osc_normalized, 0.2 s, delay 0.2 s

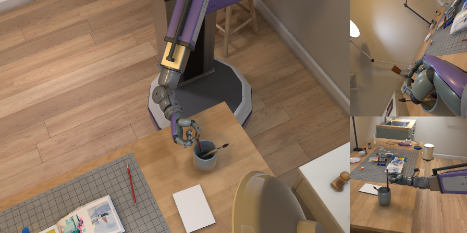R 582 -320 190, 80 59 12, 60 -79 -12, 0, tips 18 39 104, 20 56 103, 7 32 69, -8 29 65, -17 31 57. Camera 1094 -605 1337, -47 19 -86, 44 90 -4

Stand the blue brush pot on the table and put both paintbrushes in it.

[-0.004, 0.003, -0.073, 0.000, 0.000, 0.000, 1.00, 0.006, 0.003, -0.006, 0.000, 0.000, 0.000, 0.000, 0.000, 0.000, 0.000, 0.000, 0.000, 0.000, 0.000, 0.000]
